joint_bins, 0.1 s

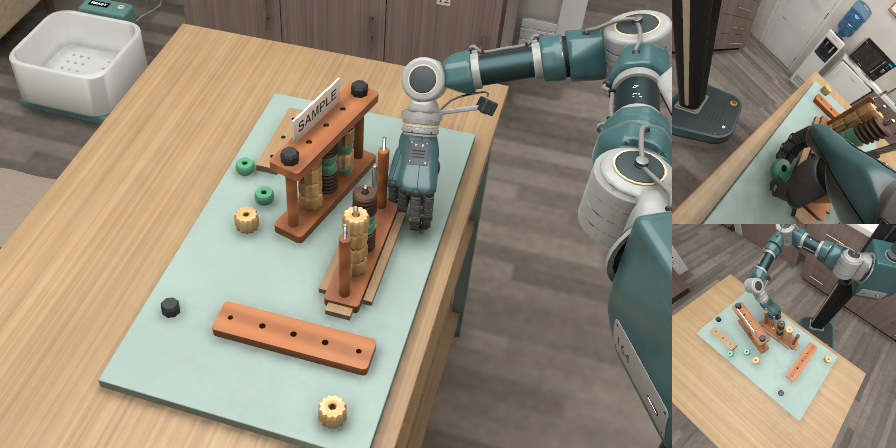R joints 93 121 -108 104 123 -76 -96, 213 -473 34, 0 0 -100, 35 94 0, 27, tips 15 26 125, 24 67 125, 6 68 125, -10 41 65, -21 39 58. Torso joints 629. Base. Camera 553 494 1064, -14 -68 -72, -98 20 0

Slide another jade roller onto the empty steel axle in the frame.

127 129 133 129 129 125 130 32 128 128 128 128 128 128 128 128 128 128 128 127 128 128 127 128 128 128 128
